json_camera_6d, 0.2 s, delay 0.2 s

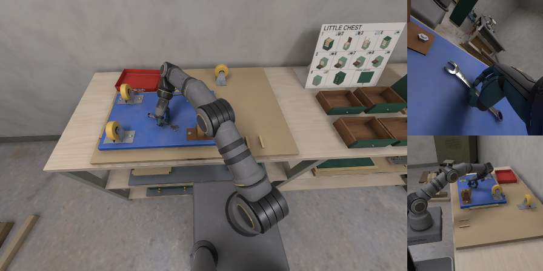R -176 -54 676, -5 62 78, -44 69 -57, 3, tips 15 27 91, 15 49 92, 6 37 53. Base. Camera 592, 0 -54 -84
{"arm": {"position": [-0.176, -0.054, 0.676], "rotation": [0.895, 0.375, -0.240, -0.443, 0.689, -0.574], "gripper": 0.003, "thumb": [0.015, 0.027, 0.091], "index": [0.015, 0.049, 0.092], "middle": [0.006, 0.037, 0.053]}, "base": [0.000, 0.000, 0.000]}

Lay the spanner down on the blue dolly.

{"arm": {"position": [-0.176, -0.054, 0.677], "rotation": [0.895, 0.375, -0.240, -0.443, 0.689, -0.574], "gripper": 0.009, "thumb": [0.015, 0.024, 0.091], "index": [0.015, 0.053, 0.092], "middle": [0.006, 0.038, 0.053]}, "base": [0.000, 0.000, 0.000]}
